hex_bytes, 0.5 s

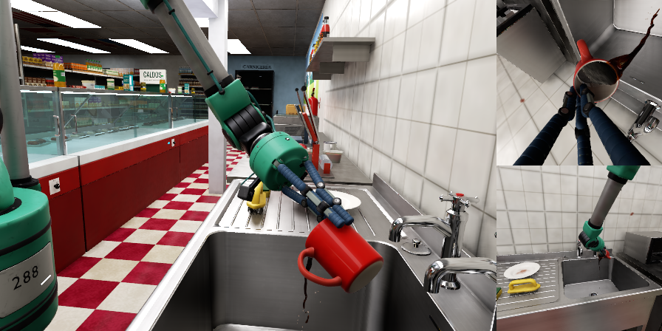R 149 188 499, 52 43 -74, -24 90 35, 8. Camera 362, 0 20 98, 100 -2 0

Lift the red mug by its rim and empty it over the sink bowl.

7E47F26F8B3A7267BBFF0
